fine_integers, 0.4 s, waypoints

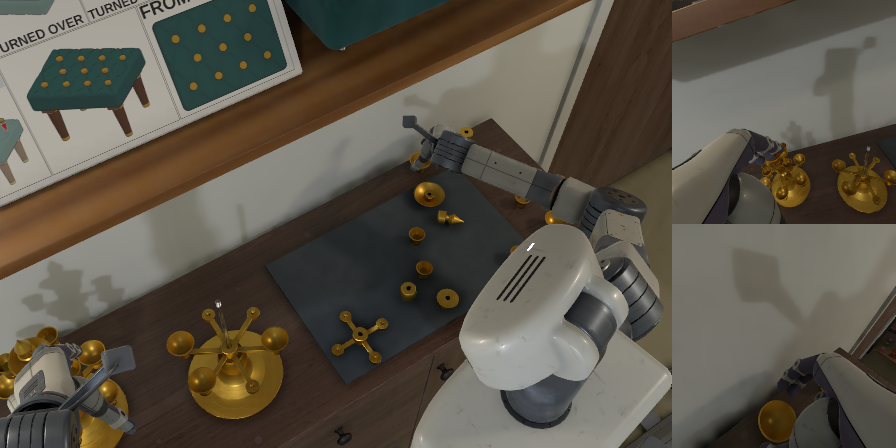R 624 -489 52, 38 14 -91, 34 -94 0, 59, tips 15 10 124, 24 84 125, 7 84 125, -10 40 66, -21 39 60. L 400 361 521, 0 -34 -94, -100 0 0, 96, tips 15 12 123, 21 -106 124, 4 -106 125, -13 -107 122, -28 -104 102. Base. Camera -28 391 1351, 41 -39 -83, -68 -73 1
62374,-48902,5187,-29622,-5192,-6246,5923,1517,960,12426,2378,8389,12521,651,8377,12492,-986,3994,6587,-2121,3937,5954,40005,36082,52111,20360,-20273,3616,9600,1509,1202,12308,2107,-10566,12423,400,-10620,12530,-1251,-10690,12154,-2811,-10438,10221,0,0,0

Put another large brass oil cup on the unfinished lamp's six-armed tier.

62355,-48877,3374,-29621,-5187,-6249,5959,1537,884,12427,2382,8356,12527,632,8341,12501,-987,3994,6599,-2161,3868,5933,40022,36112,52095,20360,-20272,3616,9600,1509,1202,12308,2107,-10566,12423,400,-10619,12530,-1251,-10691,12154,-2811,-10437,10222,1,6,1
